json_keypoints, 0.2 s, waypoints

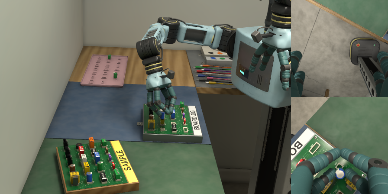R 514 49 109, -11 48 -87, 98 22 0, 0, tips 19 -5 131, 19 9 130, -19 15 131, -19 -13 131. L 403 404 354, 0 0 -100, 0 -100 0, 112, tips 19 66 131, 19 -66 131, -19 -66 131, -19 66 131. Base. Camera 1200 1217 755, -42 -81 -40, -90 44 5
{"right": {"points": [527.5, -8.7, 213.6, 504.4, 46.6, 109.1, 523.9, 51.0, 109.0], "thumb": [18.8, -4.6, 130.7], "index": [18.6, 8.5, 130.4], "middle": [-18.6, 15.4, 130.6], "ring": [-18.6, -13.3, 130.9]}, "left": {"points": [403.0, 404.6, 474.1, 402.9, 338.6, 354.2, 402.9, 470.3, 354.0], "thumb": [18.6, 66.1, 131.1], "index": [18.6, -66.1, 131.0], "middle": [-18.6, -66.1, 131.0], "ring": [-18.6, 66.1, 131.0]}, "base": [0.0, 0.0, 0.000]}

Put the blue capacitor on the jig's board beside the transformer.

{"right": {"points": [528.2, -5.7, 211.9, 504.9, 50.0, 107.7, 524.3, 54.6, 107.8], "thumb": [18.8, -2.4, 129.4], "index": [18.6, 4.7, 129.2], "middle": [-18.6, 10.9, 129.0], "ring": [-18.6, -8.8, 129.4]}, "left": {"points": [402.7, 403.5, 474.6, 402.6, 337.6, 354.6, 402.6, 469.3, 354.5]}, "base": [-0.1, 0.0, 0.000]}
